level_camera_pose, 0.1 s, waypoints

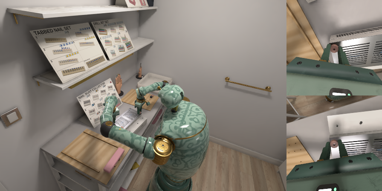R 25 862 1047, -1 100 0, -44 -1 -90, 25. L -192 863 900, -1 100 -1, 84 1 54, 25. Base. Camera 971, 4 55 84, 100 -7 0
R506715512499600500456499410025 L452716475499600499584501554025 B500500500

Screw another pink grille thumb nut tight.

R506716512499600500410499456020 L452716475499600500600501491020
